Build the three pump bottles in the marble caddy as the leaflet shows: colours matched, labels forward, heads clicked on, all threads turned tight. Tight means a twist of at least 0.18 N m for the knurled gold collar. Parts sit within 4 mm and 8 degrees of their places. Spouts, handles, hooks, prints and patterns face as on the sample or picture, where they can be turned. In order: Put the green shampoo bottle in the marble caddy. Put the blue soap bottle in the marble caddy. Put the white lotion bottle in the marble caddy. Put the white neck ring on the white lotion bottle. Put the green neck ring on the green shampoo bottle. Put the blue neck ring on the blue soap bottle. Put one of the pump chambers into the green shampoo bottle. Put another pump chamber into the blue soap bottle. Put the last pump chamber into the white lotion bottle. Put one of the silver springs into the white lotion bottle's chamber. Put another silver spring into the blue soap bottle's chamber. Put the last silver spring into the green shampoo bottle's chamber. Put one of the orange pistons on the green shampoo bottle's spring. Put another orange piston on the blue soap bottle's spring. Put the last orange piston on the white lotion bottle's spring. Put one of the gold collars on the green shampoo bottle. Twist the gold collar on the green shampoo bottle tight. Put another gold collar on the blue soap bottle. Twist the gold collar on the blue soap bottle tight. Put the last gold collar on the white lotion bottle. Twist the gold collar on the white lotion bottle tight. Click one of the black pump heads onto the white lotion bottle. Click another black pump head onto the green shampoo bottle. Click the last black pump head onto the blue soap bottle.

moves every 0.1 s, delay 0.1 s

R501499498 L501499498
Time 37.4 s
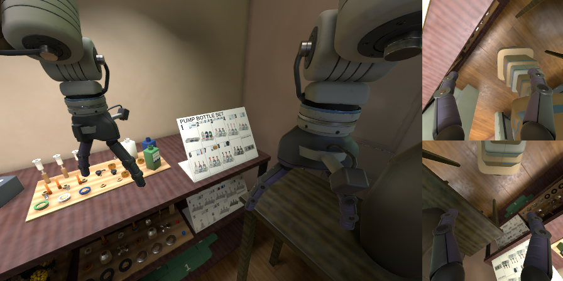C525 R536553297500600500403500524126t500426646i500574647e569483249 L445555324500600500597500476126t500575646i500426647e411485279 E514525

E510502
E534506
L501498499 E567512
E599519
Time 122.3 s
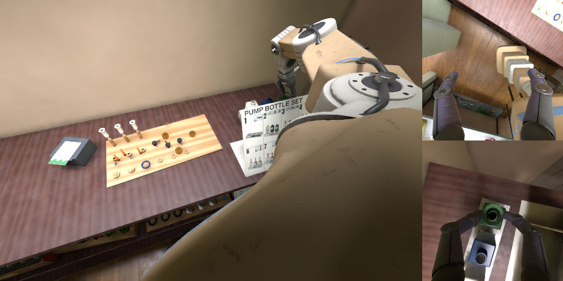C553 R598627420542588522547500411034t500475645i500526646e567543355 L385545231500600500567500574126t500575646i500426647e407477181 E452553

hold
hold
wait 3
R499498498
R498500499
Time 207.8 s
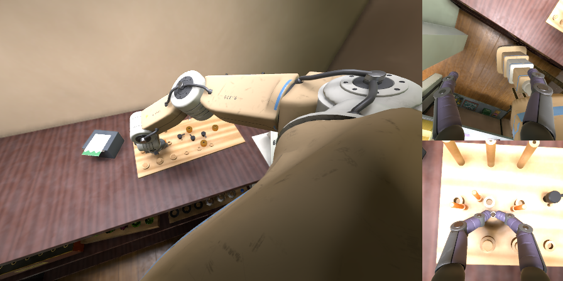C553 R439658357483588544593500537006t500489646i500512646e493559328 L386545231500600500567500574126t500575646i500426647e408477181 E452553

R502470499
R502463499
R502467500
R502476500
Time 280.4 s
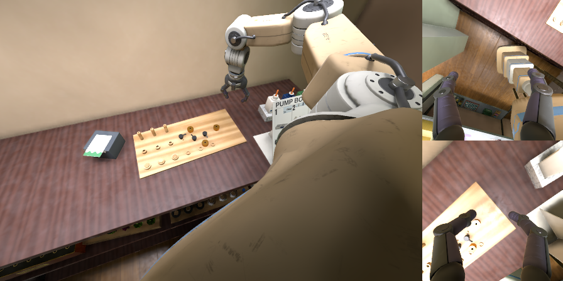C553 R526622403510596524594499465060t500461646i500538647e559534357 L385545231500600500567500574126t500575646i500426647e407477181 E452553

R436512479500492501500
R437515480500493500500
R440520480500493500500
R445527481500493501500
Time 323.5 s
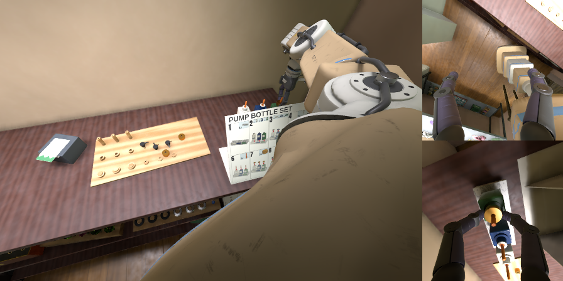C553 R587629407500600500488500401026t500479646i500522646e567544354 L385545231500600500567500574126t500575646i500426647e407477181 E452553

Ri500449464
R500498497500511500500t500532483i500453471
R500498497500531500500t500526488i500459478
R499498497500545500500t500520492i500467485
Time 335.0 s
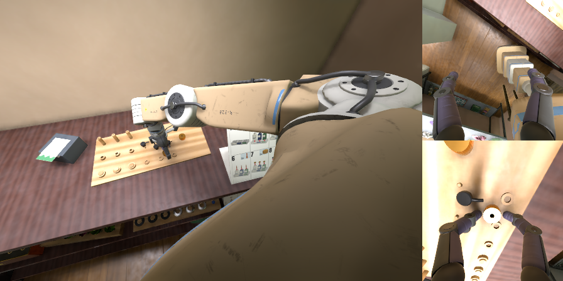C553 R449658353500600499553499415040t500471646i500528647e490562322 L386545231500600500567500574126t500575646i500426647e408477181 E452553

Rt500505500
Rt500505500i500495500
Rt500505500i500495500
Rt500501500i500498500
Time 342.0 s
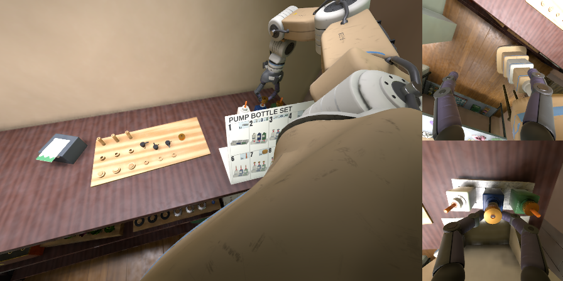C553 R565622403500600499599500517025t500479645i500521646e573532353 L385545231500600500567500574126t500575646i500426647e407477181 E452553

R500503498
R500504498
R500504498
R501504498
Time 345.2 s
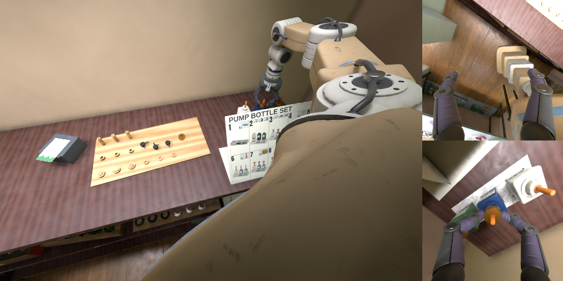C553 R565628403500600500415500553025t500479645i500521646e571542353 L385545232500600500567500574126t500575646i500426647e407477181 E452553

R500499498500554500500
R500499498500553500500
R500499497500553500500
R500499497500554500500
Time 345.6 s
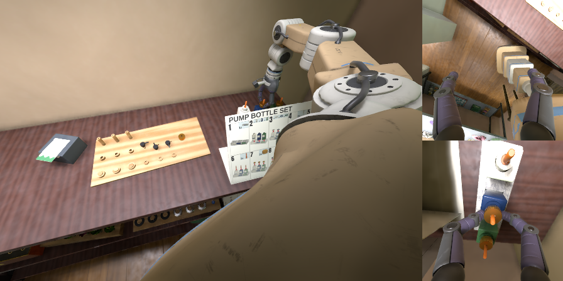C553 R565628403500600500479500598025t500479645i500521646e571544353 L385545231500600500567500574126t500575646i500426647e407477181 E452553

R500499497499554500500
R499499497499554500500
R499499498500550500500
R500499497500531500500
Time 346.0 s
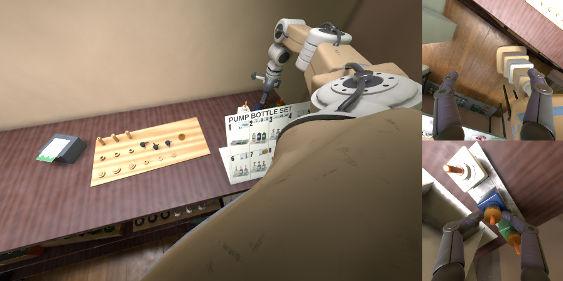C553 R565629403500600500556500583025t500479645i500521646e570545353 L385545231500600500567500574126t500575646i500426647e407477181 E452553

R500499497500510500500
hold
hold
Rt500516494i500476490
R499499497500495500500t500505499i500491498
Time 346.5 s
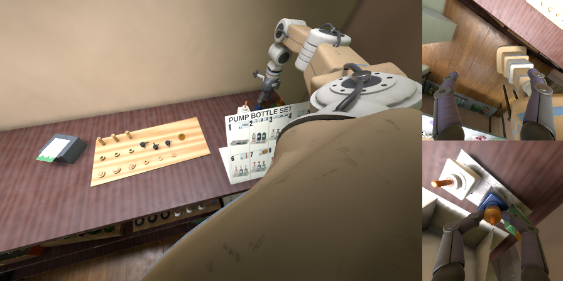C553 R565629403500600500570500571025t500479645i500521646e570546353 L385545231500600500567500574126t500575646i500426647e407477181 E452553

R499499497500478500500t500499500i500501500
R500499497500460501500t500497500i500503500
R500499497500451501500t500495500i500504500
R500498498500448500500t500493500i500506500
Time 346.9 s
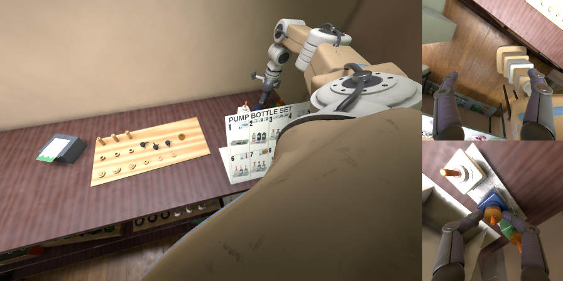C553 R565629403500600500546500589030t500477646i500524646e570545353 L385545232500600500567500574126t500575646i500426647e407477181 E452553

R500497498500450500500i500506500e497495502
R500497498500450501500t500497500i500503500e499491501
R500497498500448501500
R500498497500449500500
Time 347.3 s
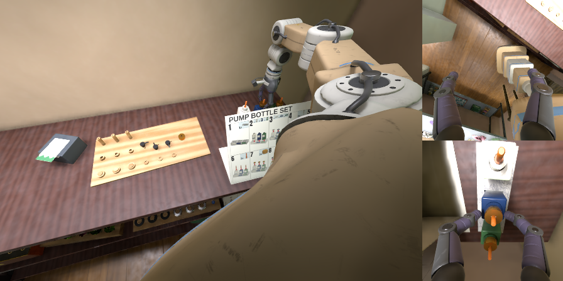C553 R565628403500600499471501596042t500471646i500530646e570543353 L385545231500600500567500574126t500575646i500426647e407477181 E452553

R500499497500449500500
R500498498500449500500
R500498498500449500500
R500498498501449500500
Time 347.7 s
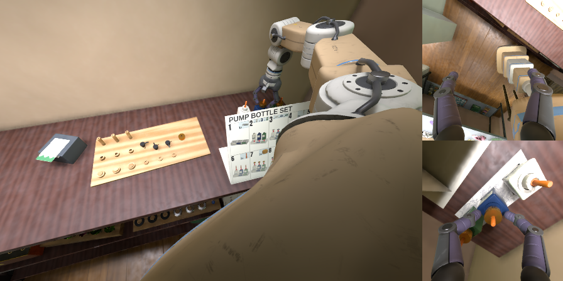C553 R565628403500600499413501549042t500471646i500530646e570542354 L385545231500600500567500574126t500575646i500426647e407477181 E452553

R500498498500450501500e499494499
R500497498500450500500
R500497498500450500500
R500498498500448500500
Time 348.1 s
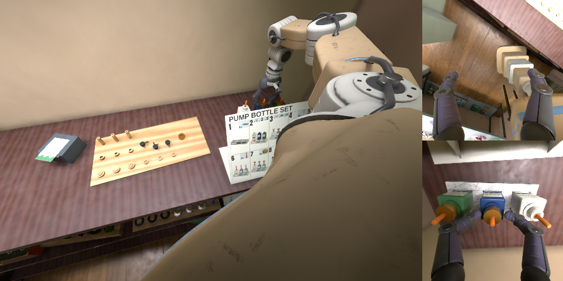C553 R565628403500600499403500476042t500471646i500530646e571539354 L385544231500600500567500574126t500575646i500426647e407477181 E452553

R500498498500449500500
R500498498500449500500
R500498498500449501500
R500498498500450500500
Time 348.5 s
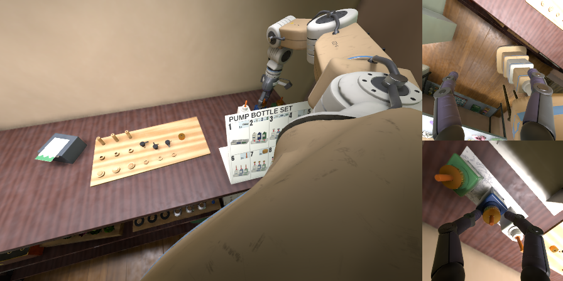C553 R565628403501600499448499415042t500471646i500530646e571538354 L385544231500600500567500574126t500575646i500426647e407477181 E452553

R500497498501449500500
R500497498500448501500
R501498498500449500500
R500498498500449500500
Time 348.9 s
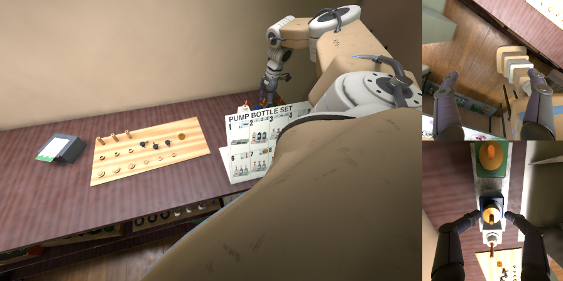C553 R565627403500600499521499402042t500471646i500530646e571536354 L385544231500600500567500574126t500575646i500426647e407477181 E452553

R500498498500449500500
R500498498500448501500
R500498498500450501500
R500497498501454500500
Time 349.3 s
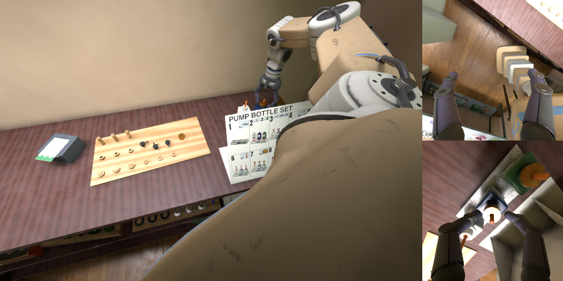C553 R565627403500600499583499445042t500471646i500530646e571535353 L385544231500600500567500574126t500575646i500426647e407477181 E452553

R500498498501470500500
R501498498500489500500
hold
R500498498
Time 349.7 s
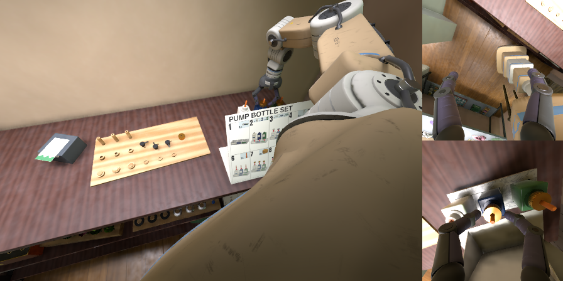C553 R565627403500600500599500486042t500471646i500530646e572534353 L385544231500600500567500574126t500575646i500426647e407477181 E452553

hold
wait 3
R500498499t500505500i500495500
R500498500
Rt500505500
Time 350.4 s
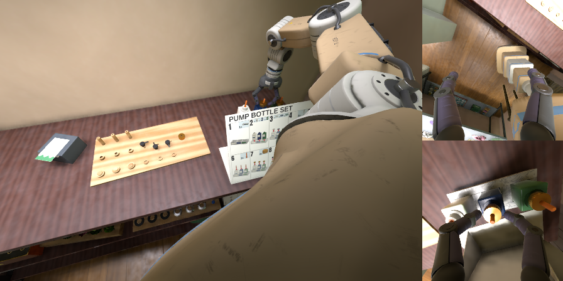C553 R565627403500600500599500486038t500473646i500528646e571534353 L385544231500600500567500574126t500575646i500426647e407477181 E452553

Rt500505500i500495500
R500498498t500505500i500495500
R500498498500504500500t500505500
R500498498500521500500t500502499i500496499
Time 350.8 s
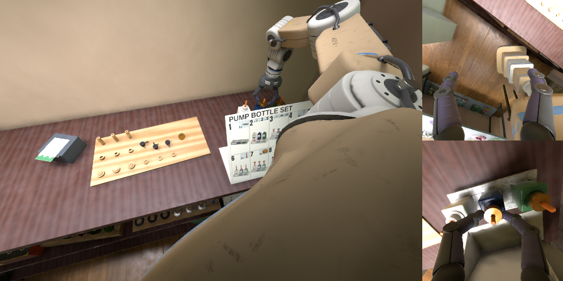C553 R565627403500600500599500485029t500478646i500524647e571534354 L385544231500600500567500574126t500575646i500426647e407477181 E452553

R500499498501540500500t500507497i500489496
R500499498501549500500t500511495i500481493
R500498498500551500500t500513495i500481493
R500498498500550500500
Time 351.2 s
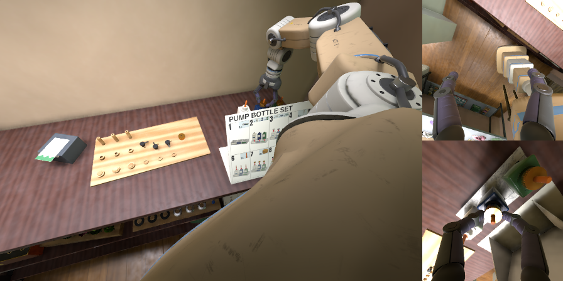C553 R565628403500600500574500433026t500479645i500522646e572536353 L385544231500600500567500574126t500575646i500426647e407477181 E452553

R500498498500551499500t500512496
R500498498500551500500i500481493
R500498498500551500500
R500498498500551500500
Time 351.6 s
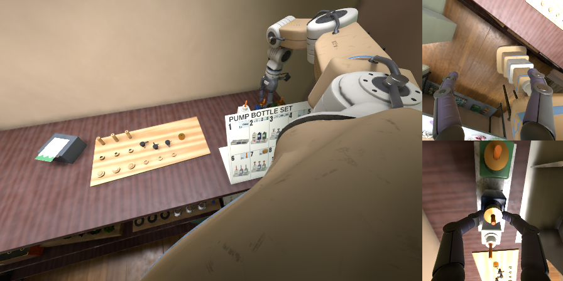C553 R565628403500600500507500400026t500479645i500522646e571537354 L385544231500600500567500574126t500575646i500426647e407477181 E452553

R500498498500551500500
R500498498500552499500
R500498497500550499500
R500498497500551500500
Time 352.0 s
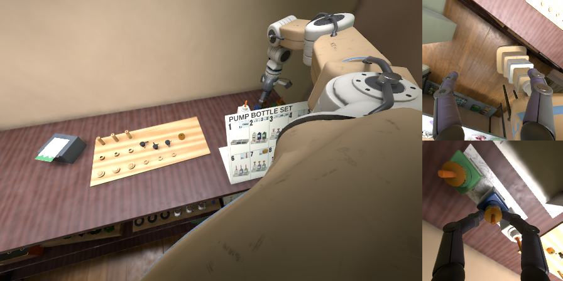C553 R565628404501600499436500423026t500479645i500522646e570539354 L385544231500600500567500574126t500575646i500426647e407477181 E452553

R500498497500551500500
R499498498501550500500
R499498498501551500500
R500498498500551500500e495501502
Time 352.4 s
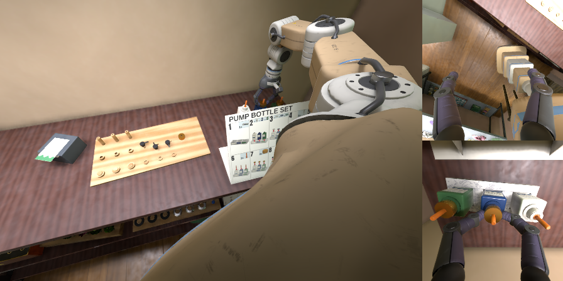C553 R565628403500600500401500489026t500479645i500522646e570541354 L385544231500600500567500574126t500575646i500426647e407477181 E452553

R500498497500551500500
R500498498500550500500
R500499498500551500500e496499501
R500498497500550500500
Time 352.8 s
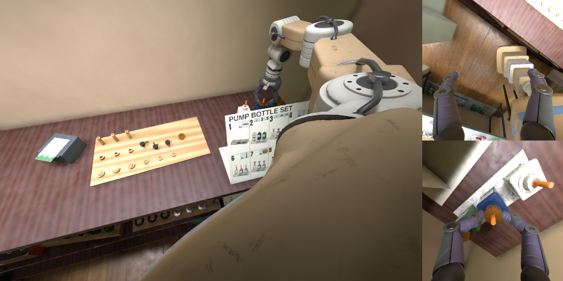C553 R565628404500600499421501561026t500479645i500522646e569542354 L385544231500600500567500574126t500575646i500426647e407477181 E452553

R500498497500551500500
R500499498500552500500
R500498498501552500500e500500501
R500498498501551499500
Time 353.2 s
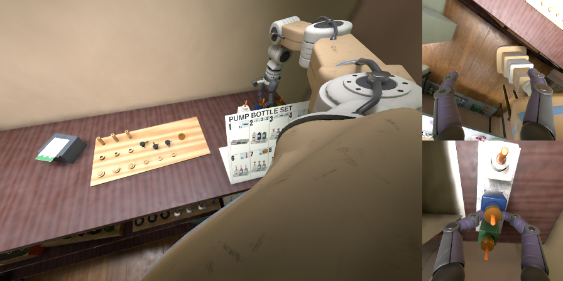C553 R565628403500600499485501599026t500479645i500522646e569542354 L385545231500600500567500574126t500575646i500426647e407477181 E452553

R500499498500551500500e498500500
R500499498500551500500
R500498498500547500500
R500498498500530500500
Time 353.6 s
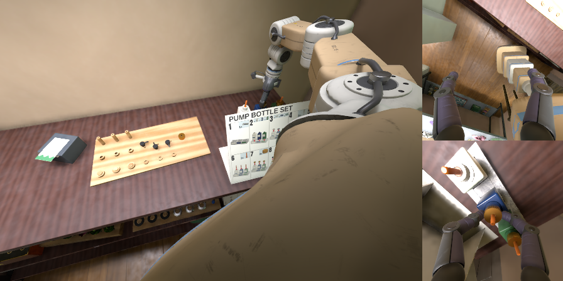C553 R565628404500600499557501582026t500479645i500522646e570541354 L385544231500600500567500574126t500575646i500426647e407477181 E452553

hold
R500498497501502500500
hold
hold
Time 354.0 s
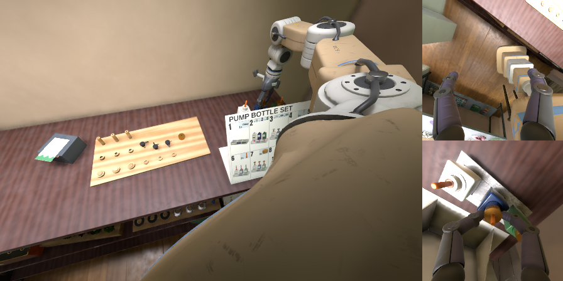C553 R565628403500600500571500571026t500479645i500522646e571542353 L385544231500600500567500574126t500575646i500426647e407477181 E452553

R500498498500499500500t500509497i500486496
R500498498500494500500t500503499i500495499
R500498498500477500500t500499500i500501500
R500498498500460500500t500497500i500503500
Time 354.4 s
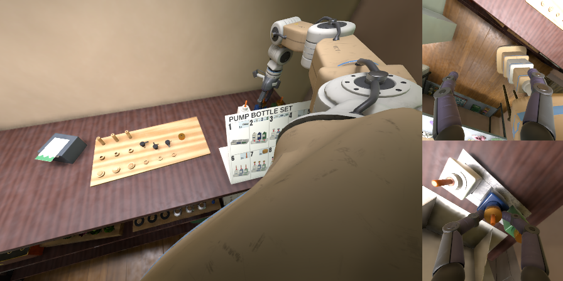C553 R565628403500600500565500576027t500478646i500522646e571542353 L385544231500600500567500574126t500575646i500426647e407477181 E452553

R499498498500451500500t500495500i500505500
R499498498500449500500t500494500i500506500
R500498498500448500500i500504500
R500498498500448500500
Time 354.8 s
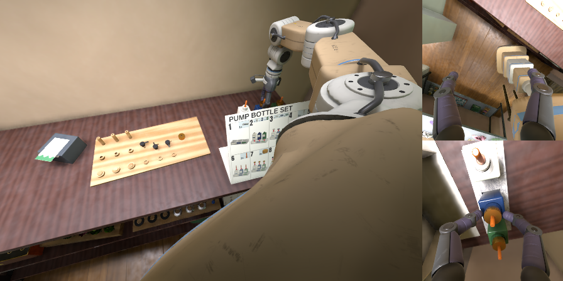C553 R565628404500600499497501600039t500472646i500528646e570541354 L385544231500600500567500574126t500575646i500426647e407477181 E452553

R500498497500448500500
R500498497500447501500
R500498498500448501500e498494501
R500498498500448500500
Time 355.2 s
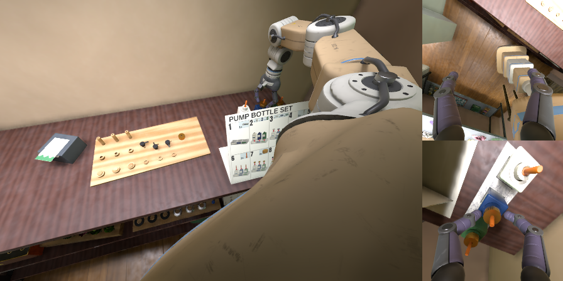C553 R565628403500600499427500569041t500471646i500529646e570540354 L385544231500600500567500574126t500575646i500426647e407477181 E452553

R500498498500448500500
R500498498500448500500
R500498498500448500500
R500498498500448500500
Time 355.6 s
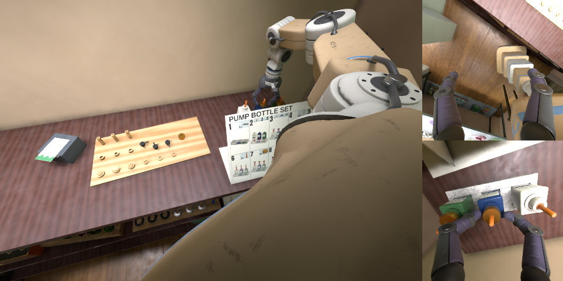C553 R565628403500600499400500498041t500471646i500529646e570538354 L385544231500600500567500574126t500575646i500426647e407477181 E452553

R500498498500447500500
R500498498500448500500
R500498498500448500500
R500498498500448501500
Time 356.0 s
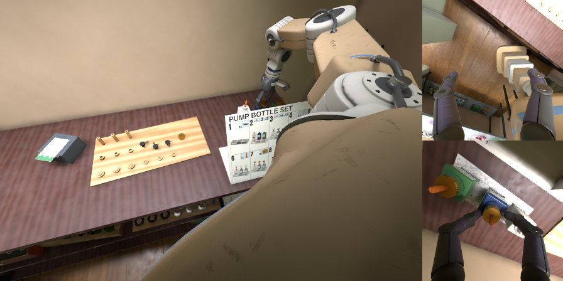C553 R565628403501600499431500428041t500471646i500529646e570537354 L385544231500600500567500574126t500575646i500426647e407477181 E452553

R500498498500448501500
R500497498500447500500e498501501
R500497498500448500500
R500498498500447500500
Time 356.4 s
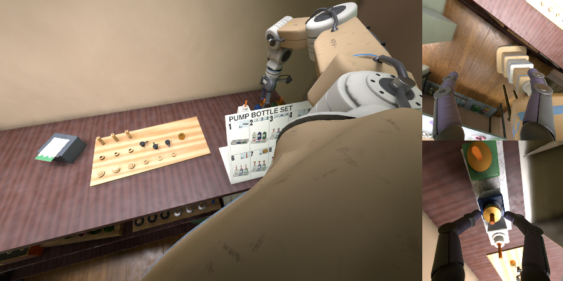C553 R565627403501600499502499400041t500471646i500529646e570535354 L385544231500600500567500574126t500575646i500426647e407477181 E452553

R500498498500448501500
R500498498500448501500e498503501
R500498498501448500500
R500498498501447500500
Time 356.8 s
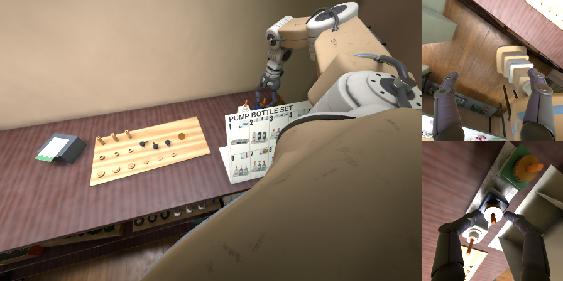C553 R565628403500600499572499430041t500471646i500529646e571536354 L385544231500600500567500574126t500575646i500426647e408477181 E452553

R500498498500447500500
R500498498500452500500
R500498498500470500500
R500498498500489500500
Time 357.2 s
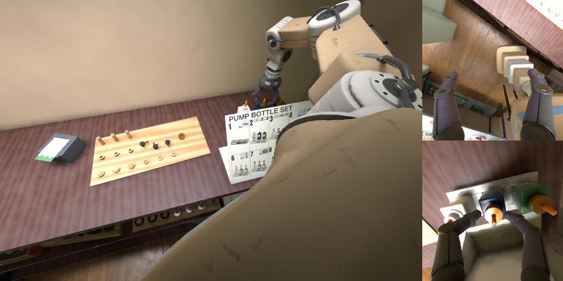C553 R565628403501600500600499496041t500471646i500529646e571535354 L385544231500600500567500574126t500575646i500426647e407477181 E452553

hold
hold
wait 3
R501498498t500504500i500496500
hold
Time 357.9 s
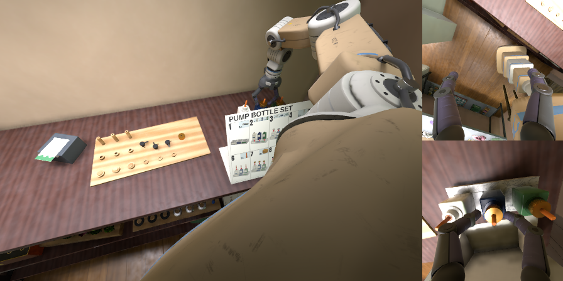C553 R565628403501600500600499500041t500471646i500529646e571535354 L385544231500600500567500574126t500575646i500426647e407477181 E452553

Rt500504500i500496500
Rt500504500i500496500
Rt500504500i500496500
R500498499500503500500t500504500i500496500
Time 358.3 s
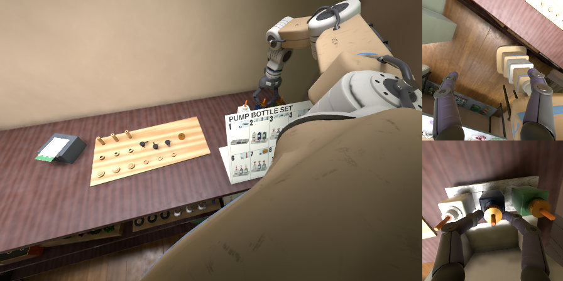C553 R565628403501600500600499500031t500476646i500524646e571535354 L385544231500600500567500574126t500575646i500426647e407477181 E452553

R500498499500522500500t500499500i500499500
R500498498500541500500t500504499i500493498
R501499498501550500500t500509497i500485495
R501499498501553500500t500513495i500481493
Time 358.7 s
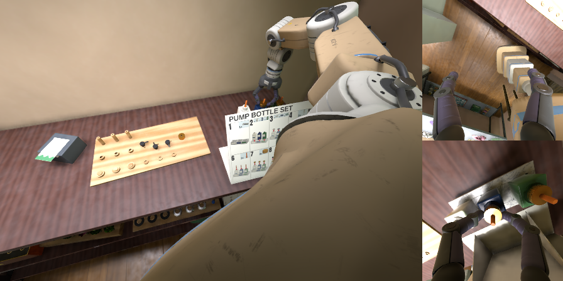C553 R565628403500600500592499460029t500477646i500523646e571535354 L385544231500600500567500574126t500575646i500426647e407477181 E452553

R500498498500553500500t500512496
R500498498500551500500t500513496i500482494
R500498498500552500500
R500498497500553500500t500512496
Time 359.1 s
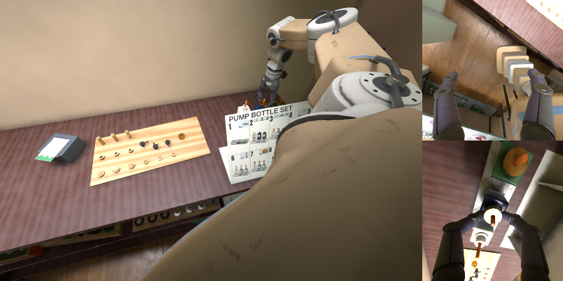C553 R565628403500600500536500407026t500479645i500522646e571537354 L385544231500600500567500574126t500575646i500426647e407477181 E452553

R500498498500551499500
R500498498500551499500
R500499498501553500500
R499498498501553500500
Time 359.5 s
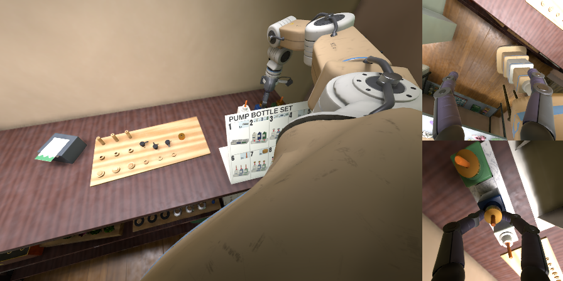C553 R565628403501600499460500408026t500479645i500522646e570539354 L385544231500600500567500574126t500575646i500426647e407477181 E452553

R500498498500552500500
R500499498500553500500
R500499497500552500500
R500498497500552500500
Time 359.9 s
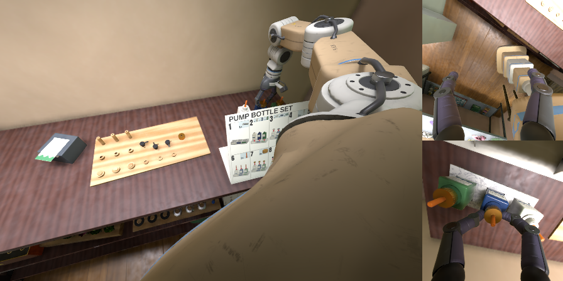C553 R565628404501600499407500464026t500479645i500522646e570541354 L385544231500600500567500574126t500575646i500426647e407477181 E452553

R500498498500552500500e496499500
R500499498500552500500
R500498498501552500500
R500498498500552499500e498499500
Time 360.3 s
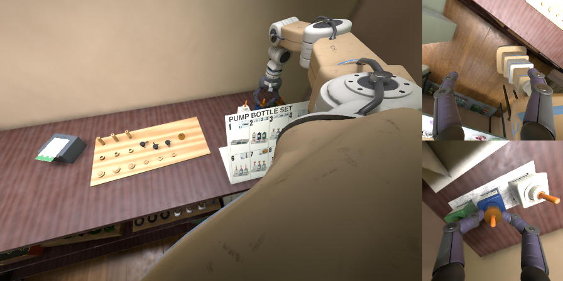C553 R565629404500600499408501539026t500479645i500522646e569541354 L385544231500600500567500574126t500575646i500426647e407477181 E452553

R500499498500553500500 Le501500503
R500498498501552500500
R500499498501552500500
R500499498500553500500
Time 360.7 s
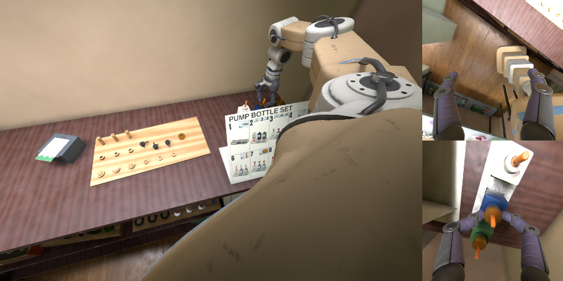C553 R565628404500600500463500593026t500479645i500522646e570541354 L385544232500600500567500574126t500575646i500426647e408477181 E452553

R500498498500552500500
R500498498500552500500e498499500
R501499497500553500500
R500498498501548500500
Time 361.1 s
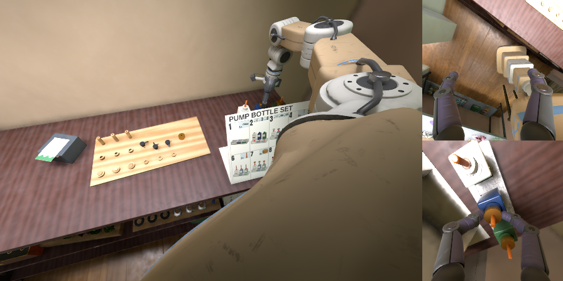C553 R565628404500600499539501592026t500479645i500522646e570542354 L385544232500600500567500574126t500575646i500426647e408477181 E452553

R500498498500531499500
R500499498500512500500
hold
hold
